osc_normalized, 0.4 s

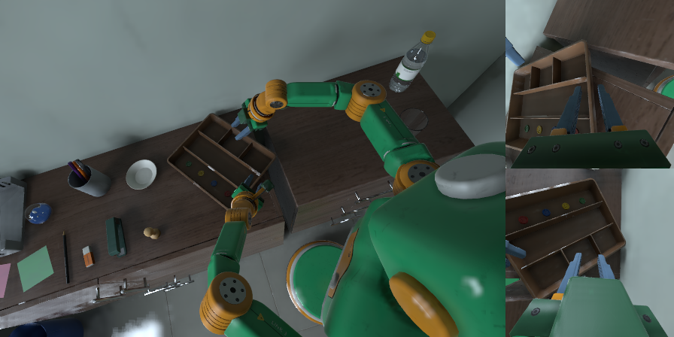R 526 -237 108, 53 17 -83, 66 -69 28, 31. L 415 -132 31, 21 -63 -75, -90 17 -40, 31. Camera 232 66 784, 26 -29 -92, -88 -46 -10

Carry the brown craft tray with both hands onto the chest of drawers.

[0.000, 0.000, 0.000, 0.000, 0.000, 0.000, 0.22, 0.000, 0.000, -0.003, 0.000, 0.000, 0.000, 0.25]
